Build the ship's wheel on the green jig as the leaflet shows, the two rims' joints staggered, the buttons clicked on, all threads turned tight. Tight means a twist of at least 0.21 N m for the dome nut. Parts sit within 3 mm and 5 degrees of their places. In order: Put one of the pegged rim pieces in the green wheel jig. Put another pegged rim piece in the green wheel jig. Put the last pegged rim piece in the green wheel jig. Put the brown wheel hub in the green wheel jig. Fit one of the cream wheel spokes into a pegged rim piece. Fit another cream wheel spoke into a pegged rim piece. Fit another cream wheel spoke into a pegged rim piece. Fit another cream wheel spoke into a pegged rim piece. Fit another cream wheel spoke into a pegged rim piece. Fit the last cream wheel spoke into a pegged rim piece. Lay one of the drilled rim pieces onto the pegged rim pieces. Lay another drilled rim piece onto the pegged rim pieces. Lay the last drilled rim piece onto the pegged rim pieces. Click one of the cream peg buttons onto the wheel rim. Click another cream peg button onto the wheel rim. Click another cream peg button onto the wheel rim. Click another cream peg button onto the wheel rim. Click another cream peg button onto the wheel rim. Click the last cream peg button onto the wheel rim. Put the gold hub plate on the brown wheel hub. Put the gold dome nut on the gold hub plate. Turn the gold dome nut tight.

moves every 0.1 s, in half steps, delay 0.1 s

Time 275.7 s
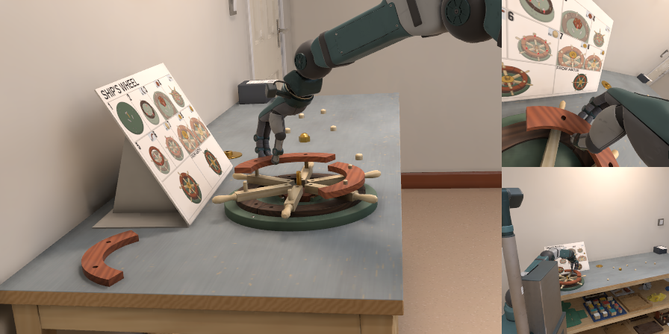C515 R502585593485599493456500590028t516525624i524568625m506568625e580513505

R502508500
hold
R500500500500500500500
R500498500
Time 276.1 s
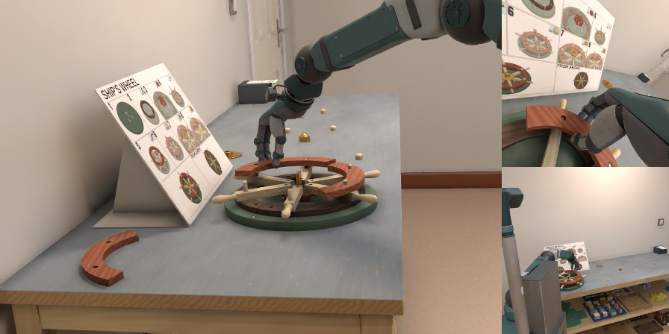C515 R502587593485599492456500590028t516525624i524568625m506568625e580514505

hold
hold
hold
R500504500500498498500
R500508500501496498500
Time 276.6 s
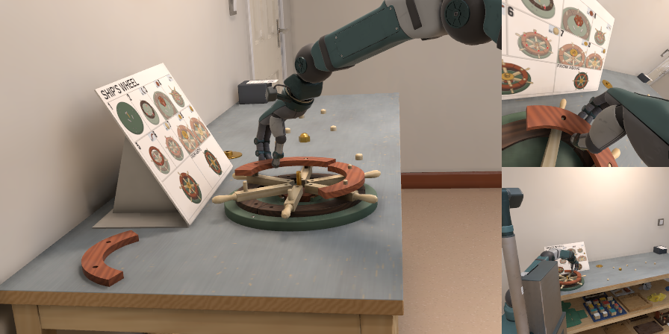C515 R502586593485599492456500590028t516525624i524568625m506568625e580514505

R500512498
R500512498
R500508500
R500504502
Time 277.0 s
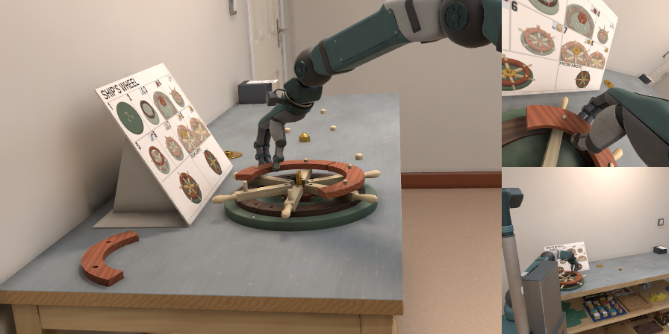C515 R502589593486599493454500589028t516525624i524568625m506568625e580515506

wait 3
Rt501512497i499493498m500496499
Rt499500500i500499500m500499500
Rt500498500i500502500m500502500
Rt500496500i500504500m500504500
R500502498t500493500i500508500m500509500
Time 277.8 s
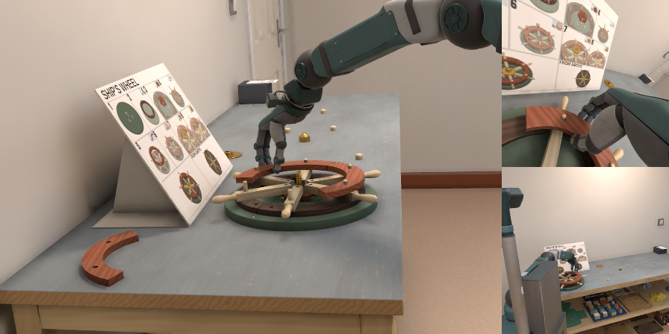C515 R502589593486599493454500589032t515522625i524569625m506569625e579516506

hold
Rt500496500m500505500
Rt500499500m500501500
R500478500i499500500
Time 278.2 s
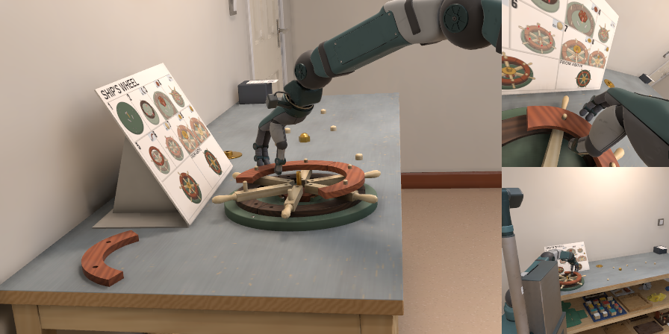C515 R502590593486599493454500589046t515516625i524577625m506577625e579516506

R500444500
R493424481500496500500
R479430452501490498500
R466454424503484495500
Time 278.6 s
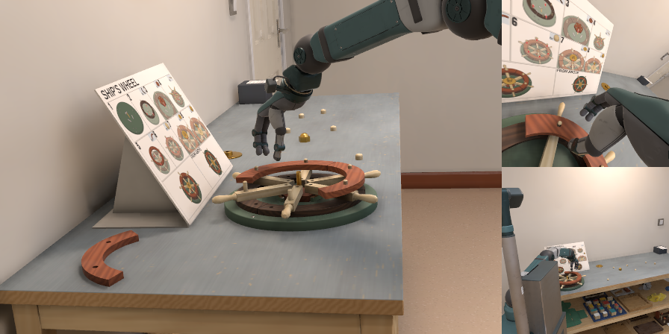C515 R501578590487599493453500588046t515516625i524577625m506577625e580507502

R460480409503480495500
R456494400503478495500
R455498396503476495500
R455500396503476497500
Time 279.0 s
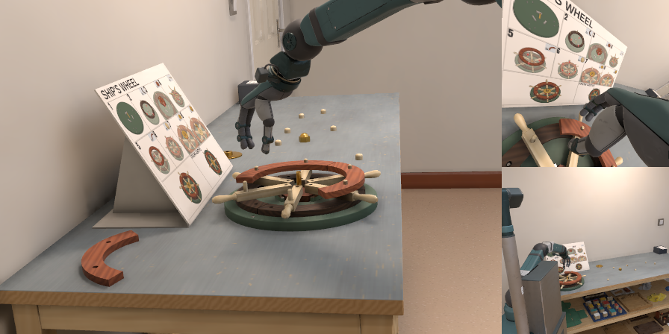C515 R494574574490599494442500581046t515516625i523577625m506577625e579498495

R453500396503476497500
R453500396503476497500
R453500396503476497500
R455500396503476495500
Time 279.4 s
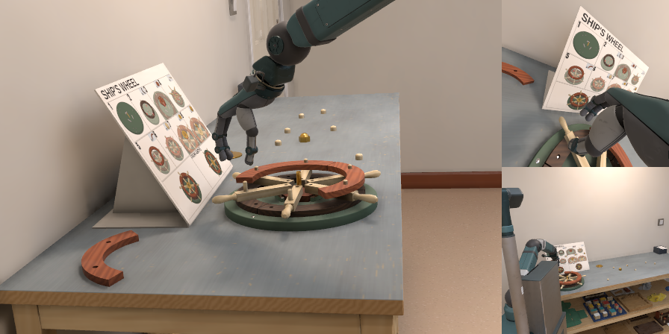C515 R485574552494600496428499570046t515516625i523577625m506577625e576491485

R455500396503476497500
R453500394503474497500
R455500394505474497500
R455500396503474497500
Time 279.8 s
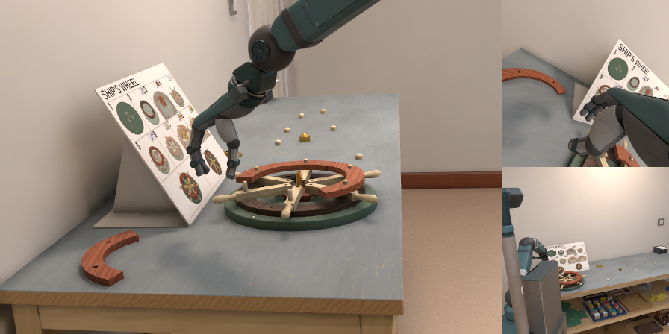C515 R476574531497600498417499556046t515516625i523577625m506577625e573487477

R455500396503476497500
R455498394504476499500
R455498394506474499500
R455498394506474499500
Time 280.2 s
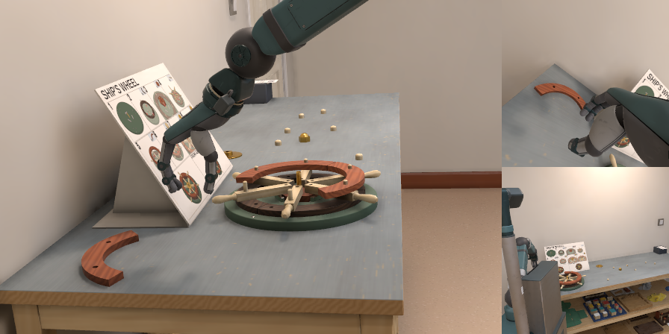C515 R467574509499600501408499539046t515516625i523577625m506577625e570486468

R455500394503474497500
R455502394503476497500
R455502394504476499500
R455500394506474500500
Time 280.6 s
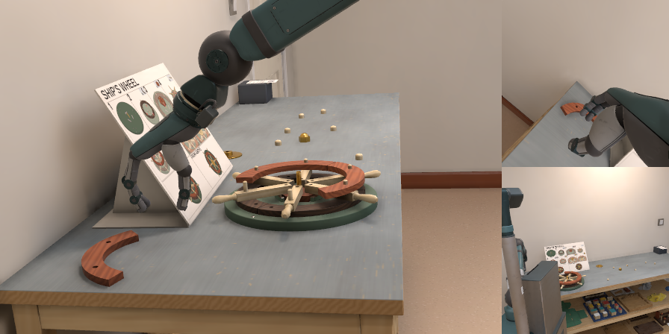C515 R458574488500600505402499521046t515516625i523577625m506577625e565488460

R457498395506474500500
R457500395504476499500
R457500395504478499500
R457500393504476499500
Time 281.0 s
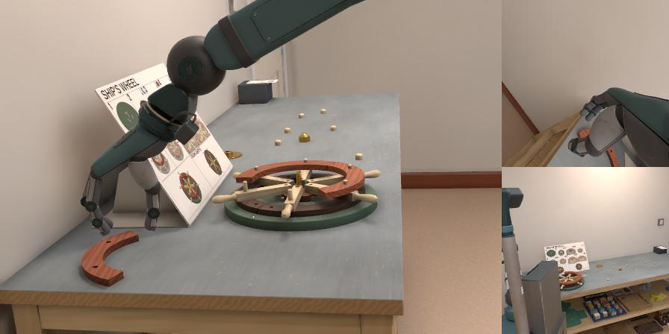C515 R448574466500600509400499503046t515516625i523577625m506577625e560493452

R457500393506476500500
R461506405504478501500
R468516423504484501500
R479516448502490501500
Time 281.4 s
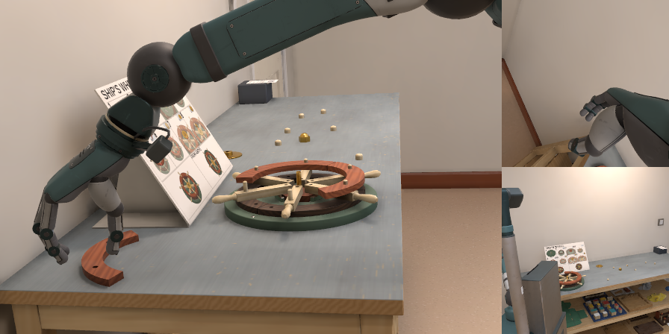C515 R440575445498599513401500486046t515516625i523577625m506577625e554501444

R491508473
hold
R502500500500500500500
hold
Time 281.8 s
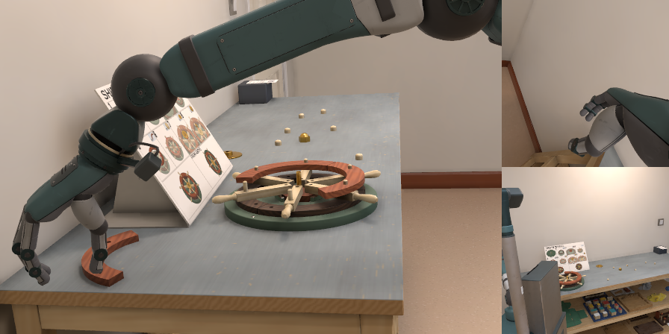C515 R437577439497599513402500481046t515516625i523577625m506577625e552506441

B500500496
B500500486
B500500470
R499500502 B500500454
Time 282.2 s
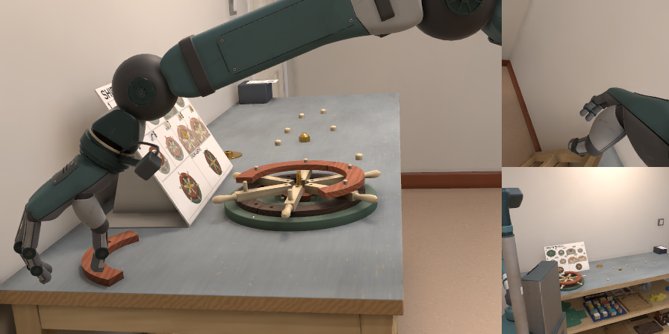C515 R437577442498599514402500483046t515516625i523577625m506577625e552506442

R499500504 B500500441
B500500433
R500498502 B500500428
B500500427
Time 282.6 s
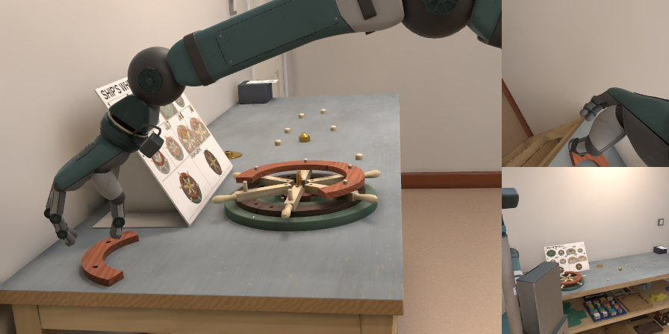C515 R438577475500599514400500499046t515516625i523577625m506577625e552506457

B500500430
R500500500 B500500437
B500500447
R500500498 B500500460
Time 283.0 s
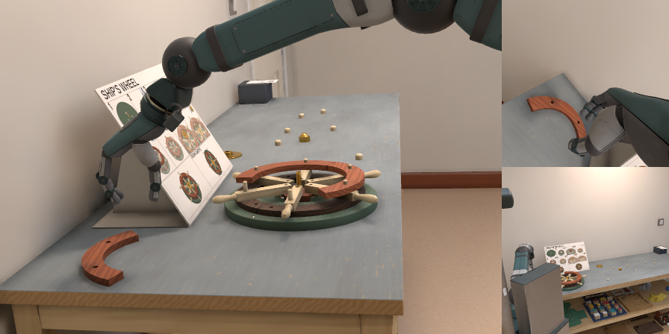C515 R448577520503599514402500521046t515516625i523577625m506577625e555506478

B500500476
R500500498 B502500491
R499500496 B512500499
B528500501
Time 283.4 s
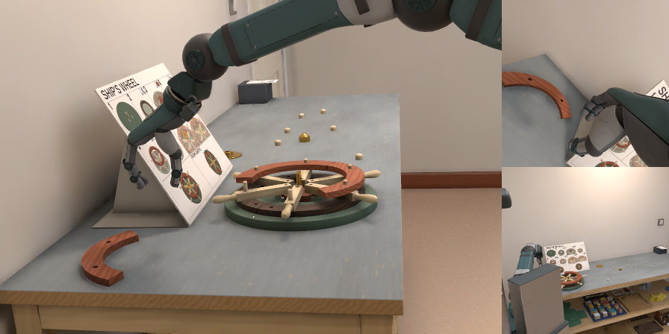C515 R452577531504599513404500527046t515516625i523577625m506577625e556506482

B542500501
B550500501
B551500500
B543500500
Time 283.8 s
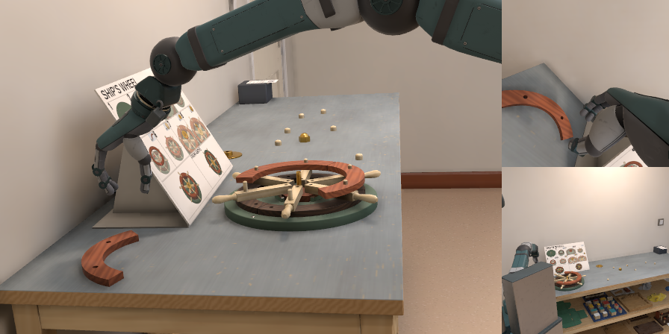C515 R437577525504599513404500527046t515516625i523577625m506577625e542506476

B529500500
hold
hold
hold
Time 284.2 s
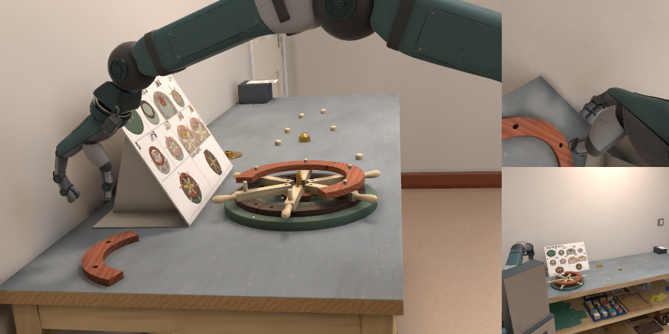C515 R425577520504599513404500527046t515516625i523577625m506577625e530506471

hold
hold
hold
R500504500t500499500i500501500m500501500
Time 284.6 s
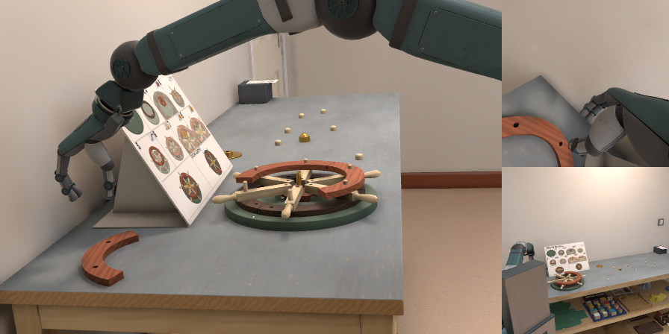C515 R425577520504599513404500527046t515516625i523577625m506577625e530506471

R500528498i500502500
R499552496
R499556496m500501500
R499546496
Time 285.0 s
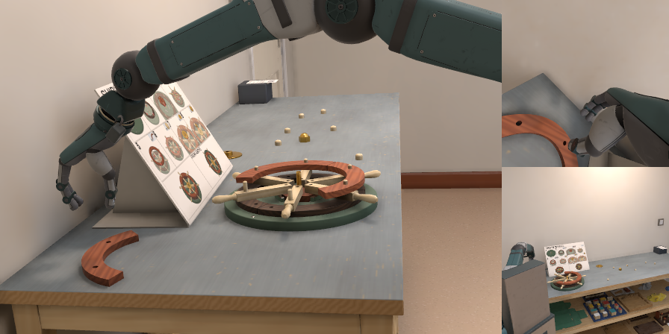C515 R425582520504599513404500527047t515516625i524578625m506578625e529508472

R501530496
R500518498
R500510498
R500506500500498500500
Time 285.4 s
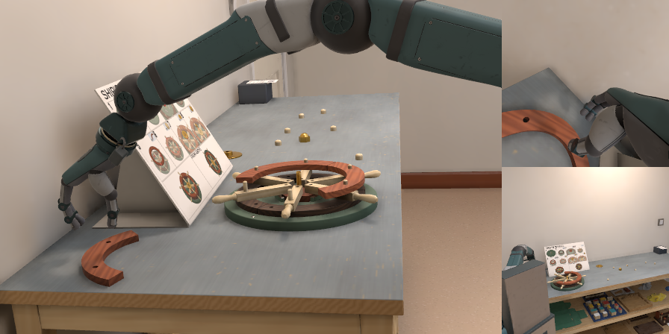C515 R425589520504599513404500527048t515516625i524578625m506578625e528511472

R500502500
R500502500500500500500
hold
hold
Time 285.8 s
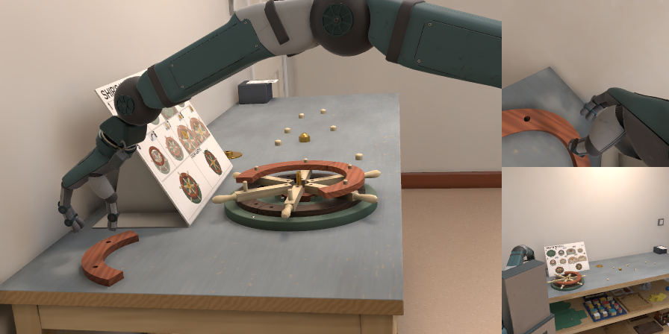C515 R425590520504599513404500526048t515516625i524578625m506578625e528511472

hold
R502522500
R502542501
R500546502
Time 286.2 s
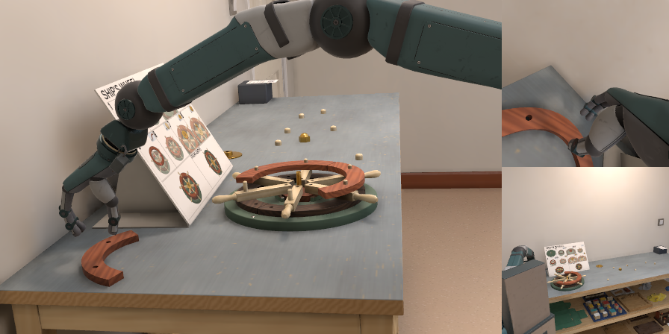C515 R425594519504599513404500526048t515516625i524578625m506578625e528512472

R500532500
R502520500
R500514500
R500510500
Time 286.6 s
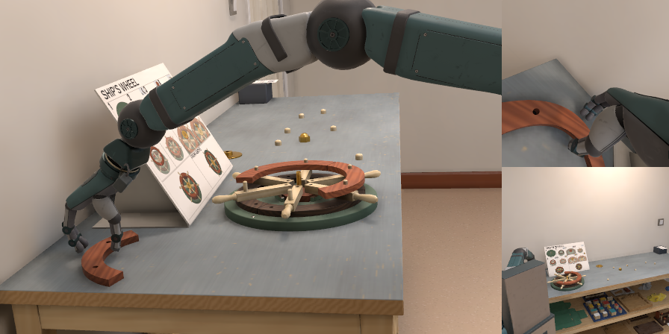C515 R426600520504599513404500527048t515516625i524578625m506578625e527515473

R500506500
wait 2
R500502500
Rt500505500i500495500m500495500
hold
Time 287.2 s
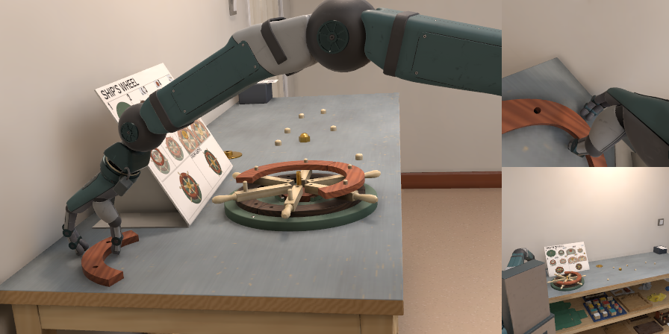C515 R425601520504599513404500527048t515516625i523578625m506578625e527516473

Rt500505500m500495500
Rt500505500i500495500m500495500
Rt500504500i500495500m500495500
Rt500504500m500495500
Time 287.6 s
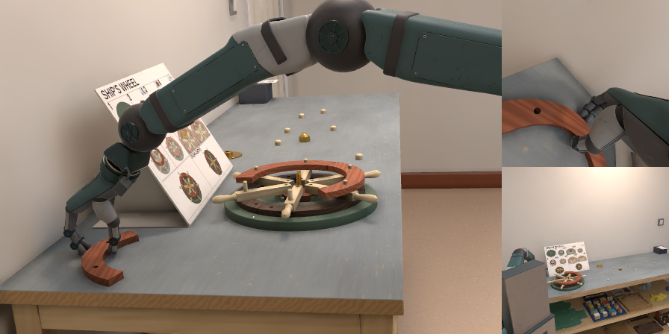C515 R425601520503599513404500527036t515522625i523574625m506571625e526516473

Rt500505500i500495500m500495500
Rt500500499i500495500m501500500
Ri500495500
Ri500495500
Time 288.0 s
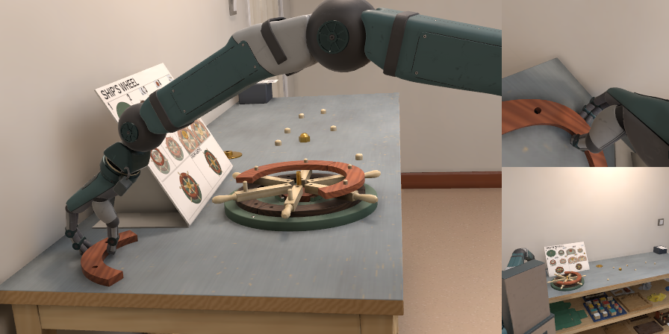C515 R425601520503599513404500527032t515523625i523570626m507569626e526516473

Rt500501500i500499500m499499500
Rt500509499i500496499m499495499
Rt501518496i499492497m499491497
Rt502523494i499489497m499489496
R502496500
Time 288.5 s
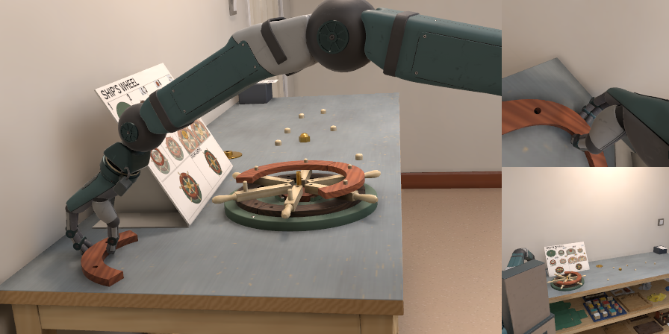C515 R425601520503599513404500527029t515524624i524568625m506568625e526516473

R509466502i499489497
R519434503500502500500t501518496i499490498m500491497
R549422504500504500500t501516496i499492498m500492497
R574430506500506500500t501515496
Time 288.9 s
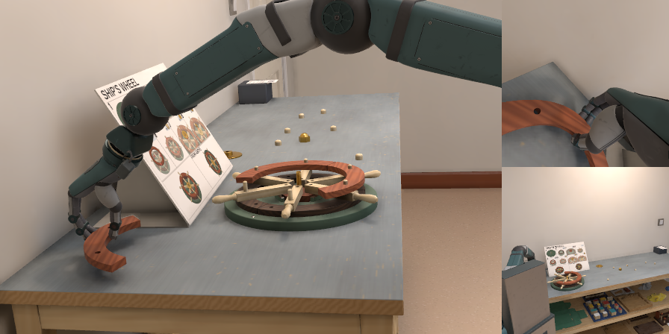C515 R428592520504599513404500527028t515525624i524568625m506568625e528510472

R586436507500508500500t501516496
R589438508500508498500t501518495i499491497m500491497
R591438508500508498500t502521494i499490497m500490497
R591438508500508498500t502522493i499489497
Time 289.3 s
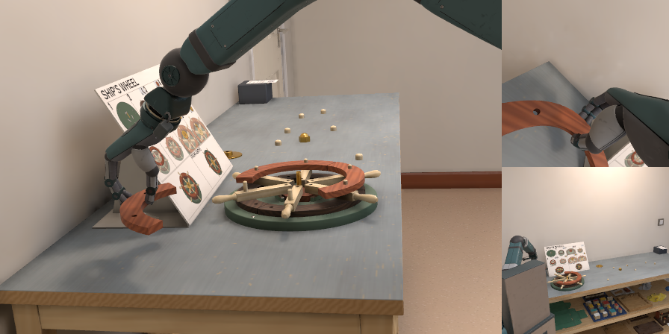C515 R446579521504599513405500532028t515524624i524567625m506568625e540489470

R589438508500510498500t502522494
R587440511500510498500
R581446509500508498500
R570452507500508500500
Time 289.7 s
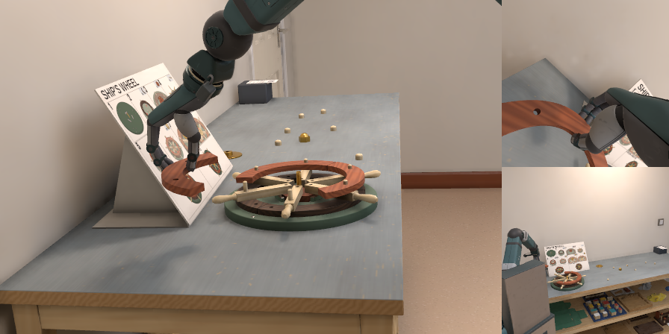C515 R465566523505599513408499538028t515525624i524567625m507568625e554474466

R541472506
R516490504500502498500t502518495i498491498m499491497
Rt501516496i498492498m499492497
Rt501515496
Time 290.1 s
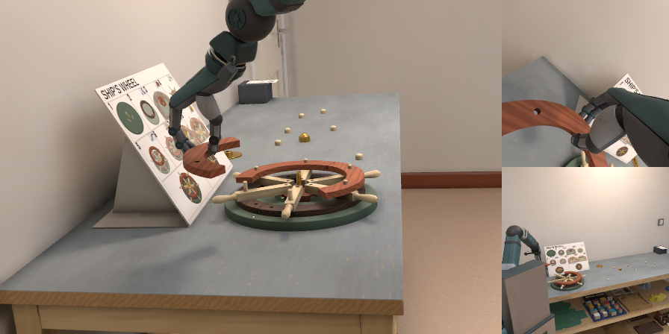C515 R472561523505599513409500541028t515525624i524568625m506568625e562469464

hold
Rm500493498 B499500505
B497500514
B496500525
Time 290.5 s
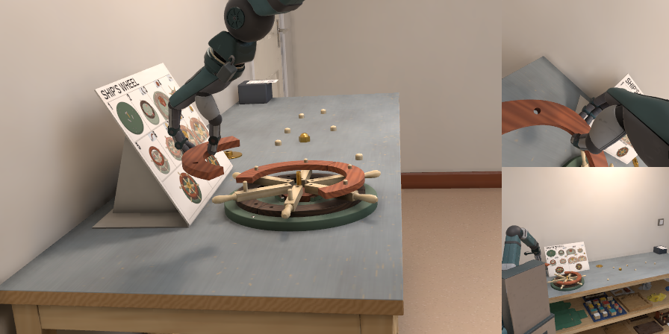C515 R471562522506599513408500540028t515525624i523568625m506568625e562469464

R500498498 B494500535
B492500544
B491500553
B490499560
